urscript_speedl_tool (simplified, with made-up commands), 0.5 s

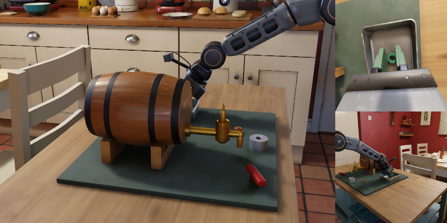R 15 388 1089, -60 79 11, 21 2 98, 23. Camera 438, 0 36 93, 100 1 0

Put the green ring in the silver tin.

speedl(in_tool([-0.010, 0.000, 0.014, 0.00, 0.00, 0.00]), a=5)
rq_move(152)
